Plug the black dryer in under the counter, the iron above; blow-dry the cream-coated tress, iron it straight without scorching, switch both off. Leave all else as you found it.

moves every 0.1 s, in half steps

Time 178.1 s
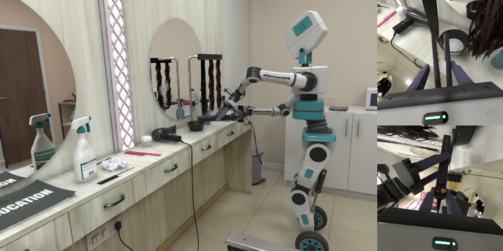C512 R578595735443500418500600500034e692598800 L547598731431572489484500599070e601520670

hold
hold
hold
hold
hold
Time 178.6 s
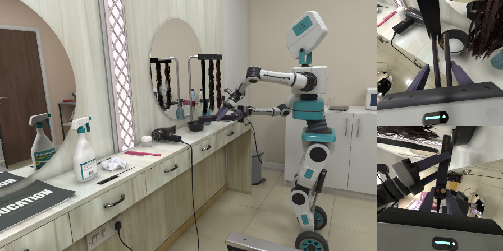C512 R578595735443500418500600500034e691598800 L547598731431572489484500599070e601519670

hold
hold
hold
hold
hold
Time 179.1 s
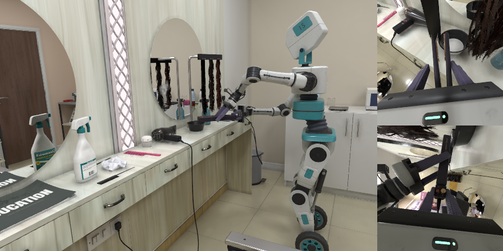C512 R578595735443500418500600500034e691598800 L547598731431572489484500599070e601519670

hold
hold
hold
hold
hold
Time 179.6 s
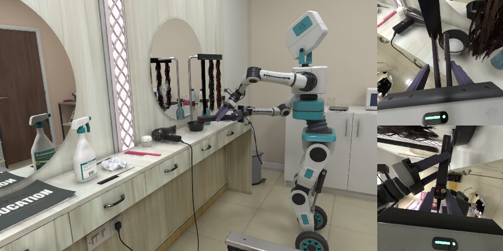C512 R578595735443500418500600500034e691598800 L547598731431572489484500599070e601520670

hold
hold
L525474502
L548450505499500498504
L557438495499502498500
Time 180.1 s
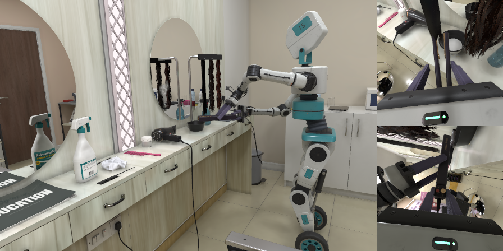C512 R578595735443499418498600500034e692598800 L551593731432572489484500599070e602516669

R507500501 L553444476499504498511
R543496509 L538460444499506494500e510464430
R589492509 L523474418500508489508
R610490510499500503500e601522536 L515482406500510489500
R610490512499498503500e601512534 L513484402500512489508
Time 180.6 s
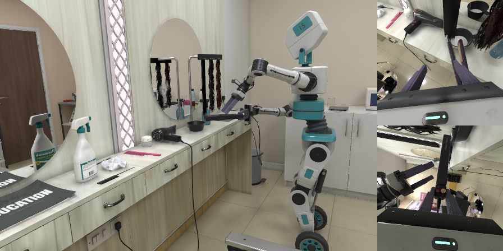C512 R594594738440500420500600500034e707601807 L561583715435576494491501600089e605509647

R605492525504494505500e591498538 L512486403500512489500
R597490540512490508500e580486543 L512486403500512489508
R575492556520486511500e552474549 L513486402498512490500
R552494569525484513500e526464550 L513486402498510490507
R539494577529482516500e510462548 L512488403500510489500
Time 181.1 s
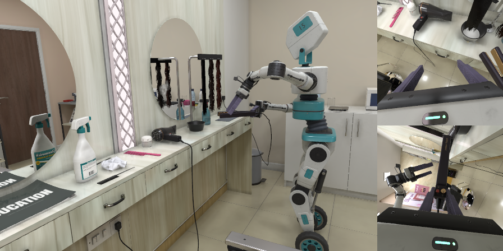C512 R616593750448509415494599514034e725596821 L565579688443582501503501600112e620515615

R533496579531482515500e505462546 L511486401499510487508
R533496579531482515500e503460542 L513486400497510488500
R533496579529482516500e504460538 L511486401498510490508
R533496579529484516500e505460535 L512486403498510490500
R532496582531484515500e504460533 L512486409498510490500
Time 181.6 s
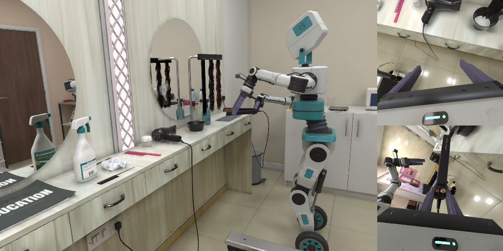C512 R626592772460528413477589539034e727584833 L568575662452587507514500599128e640533595

R532498582531482515500e502462530 L507490442499506494500
R532498582529482516500e504464524 L502498479
R531498585528484518500e508466523
R532500587528484518500e512468521 L500500500
R534502586526484519500
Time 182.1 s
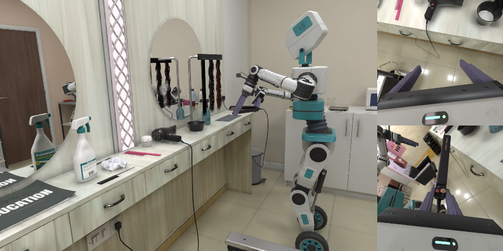C512 R634592792468546417459572556034e728574840 L570574654454589508517500599128e645538593

R531500585525484522500
R531502585526484524500
R531504585524484524500
R531506585522484525500
R531508585522484525500
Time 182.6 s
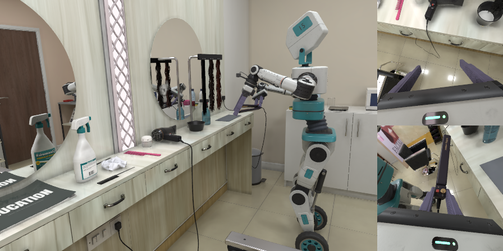C512 R643594818470560426435544562034e733567843 L570574654454589508517500599128e645538593

R531506585522486525500
R531506585522486525500
R531506585522484525500
R528506584522484525500
R528504584522484525500
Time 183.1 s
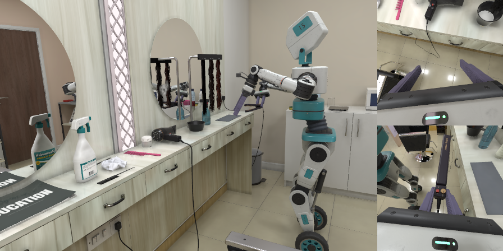C512 R651596841466568435419514557034e737563845 L570574654454589508517500599128e645538593

R526504578521486523500
R515502548514492516500
hold
R500498500
hold
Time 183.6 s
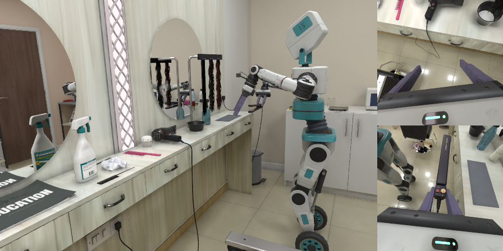C512 R655597852463571440414499552034e738560846 L570574654454589508517500599128e645538593

hold
hold
R499498498 L497498499
hold
hold
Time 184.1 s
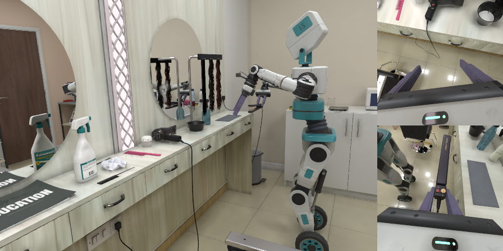C512 R655597852463571440414499552034e738561846 L569574654454589508517500599128e644538593

L500500500
R499498498
hold
hold
R500498500 B503500500
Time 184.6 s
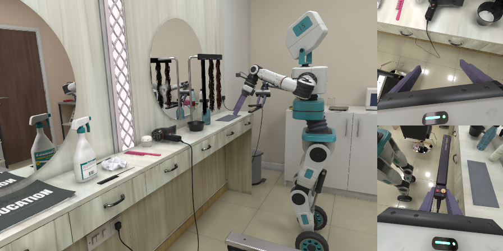C512 R655597852463571440414499552034e738561846 L569574654454589508517500599128e644538593

B512500500
B526500500
R496500502497500499500 B540500500
B550500500
B557500500
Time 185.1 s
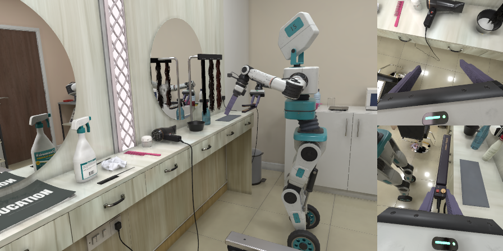C512 R640597859463571440414500552034e723561852 L555574661454588508517500599128e630538600

B560500501
B559500501
B555500500
B547500500
B537500500
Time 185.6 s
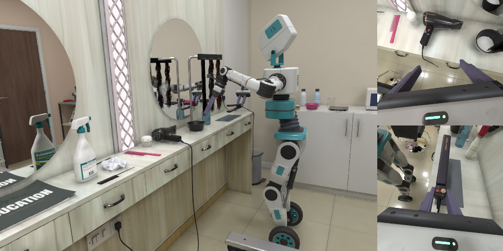C512 R612597872464571440414500552034e694561865 L526574674454589508516500599128e602538613

B524500500
B510500500
L504498498
hold
hold
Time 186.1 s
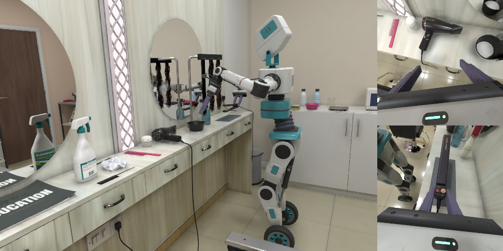C512 R607597874463571440414500552034e689561868 L521574676454589508516500599128e596538615

hold
hold
hold
R495520504
R487544510
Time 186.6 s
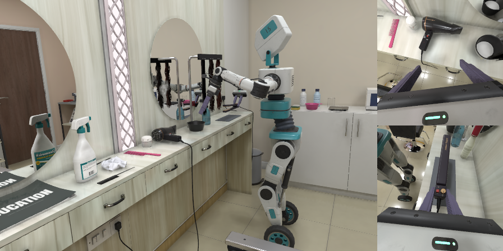C512 R606599874463571440414500552034e688561868 L521574676454589508516500599128e596538615

R483552512496498502500
R485548511
R491542509
R494534507
R496526502
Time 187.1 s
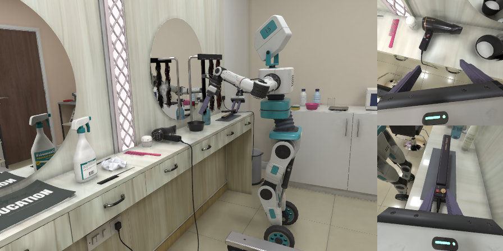C512 R603612877464570439414500551034e681566866 L521574676454589508516500599128e596538615

R499522498502500499527
R502512499
hold
hold
hold
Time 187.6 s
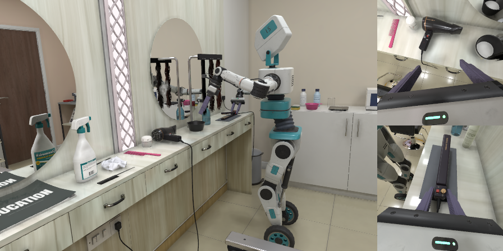C512 R603615877464571439414500551053e681567866 L521574676454589508516500599128e596538615

R500500500
R501498502
R503482507
R508464514
R512456517
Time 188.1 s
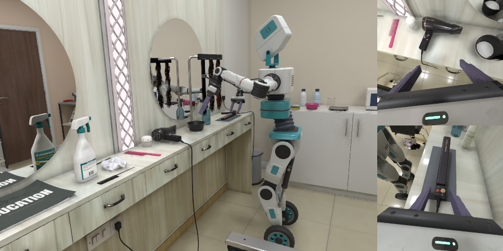C512 R603611879464571439414500551061e681565867 L521574676454589508516500599128e596538615

R509458516
R505474511
hold
hold
hold
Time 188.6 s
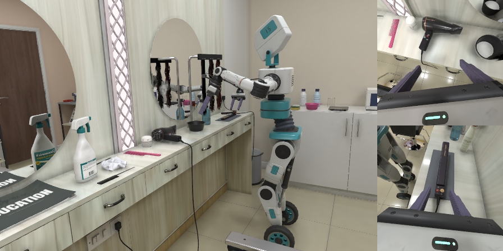C512 R605605881464571439414500551061e681563868 L521574676454589508516500599128e596538615

hold
hold
R502502499
hold
hold
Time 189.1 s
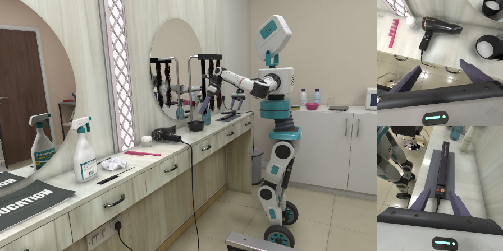C512 R605605881464571439414500551061e681563868 L521574676454589508516500599128e596538615

hold
R496490500498500501483
R489482500498500501467
R487482501
R490490502500502500500
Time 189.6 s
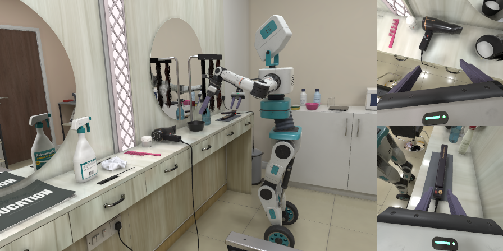C512 R603602881464570439414500551035e679562868 L521574676454589508516500599128e596538615

R495504504
R501518506
R502522504
R499520498
R495512494
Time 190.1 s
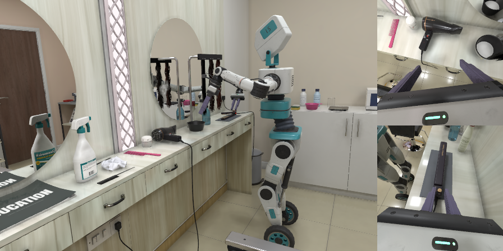C512 R603606882463570439414500552028e678563868 L521574676454589508516500599128e596538615

R493504490
R492500486
R491500484
hold
R499498498500500500506
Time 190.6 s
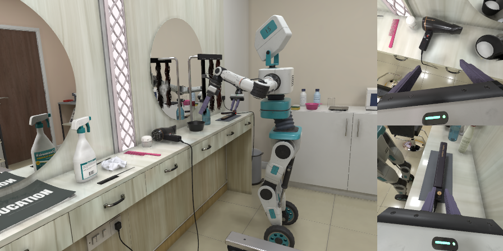C512 R601606879463570439414500552028e679564867 L521574676454589508516500599128e596538615

R504484505
R509468509500500500533
R519460513
R527464512
R518478507
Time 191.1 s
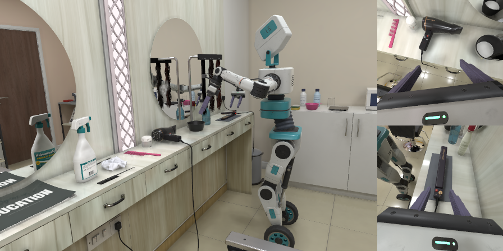C512 R605599881463570439414500552061e681560868 L521574676454589508516500599128e596538615

R507492501
hold
hold
hold
hold
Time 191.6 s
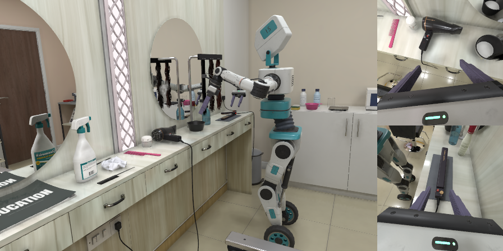C512 R606598882463570439414500552061e682560869 L521574676454589508516500599128e596538615

R514478496500500500524
R526456490500500500540e537474505
R532446488500500500540e544464506
R530450489500500500540e538472503
R518468492499500498539e521482502
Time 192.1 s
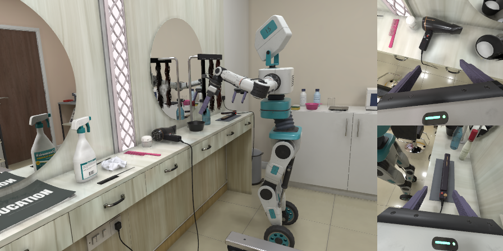C512 R612588880463571440415500552093e690554870 L521574676454589508516500599128e596538615

Re504494500
R500500500
hold
hold
hold
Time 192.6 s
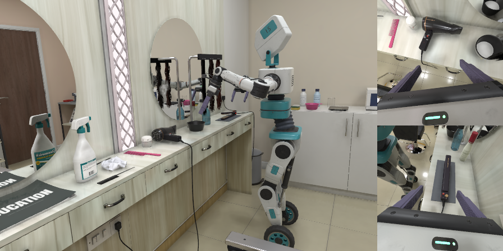C512 R613586879464571439414501552110e691553870 L521574676454589508516500599128e596538615

hold
hold
hold
hold
hold
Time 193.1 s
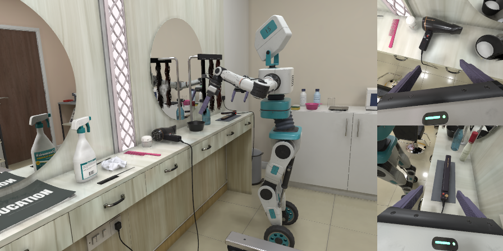C512 R613586879464571439414501552110e691553870 L521574676454589508516500599128e596538615

hold
hold
hold
hold
hold
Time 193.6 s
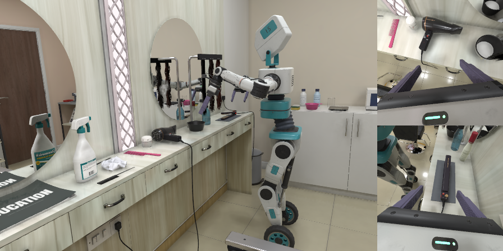C512 R613586879464571439414501552110e691553870 L521574676454589508516500599128e596538615

hold
hold
hold
hold
hold
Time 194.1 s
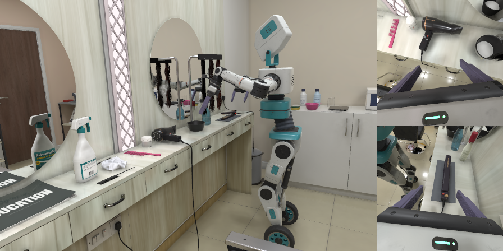C512 R613586879464571439414501552110e691553870 L521574676454589508516500599128e596538615

done
